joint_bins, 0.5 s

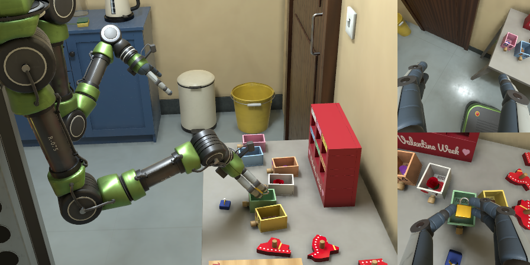R joints -11 1 104 27 -67 80, 606 -108 67, 65 -14 -75, 1 -98 19, 24, tips 0 -22 145, 12 18 145, -12 20 147. L joints 55 -11 139 63 -115 67, 387 394 201, 63 13 -77, 20 -98 0, 126, tips 0 75 145, 12 -74 147, -12 -74 147. Torso joints 586. Base. Camera 309 -1229 920, 10 86 -50, 99 -15 -6

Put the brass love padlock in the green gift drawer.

129 128 127 130 128 125 60 128 123 129 128 130 128 128 136 130 128 128 128 128 128 128 255 128 128 128 128 128 128 128 128 128 128 128 128 128
